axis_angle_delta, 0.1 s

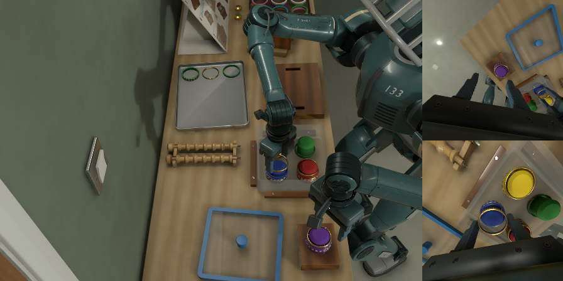R 418 -7 79, 0 1 -100, -90 -44 -1, 62. L 450 309 247, -1 0 -100, 25 -97 0, 60. Base. Camera 816 716 1209, -17 -60 -78, -92 37 -8

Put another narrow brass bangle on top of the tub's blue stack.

right position: 0.0 -0.1 -2.3; rotation: -0.66 0.71 0.26 0.1; gripper: 5.7
left position: 0.0 0.0 0.0
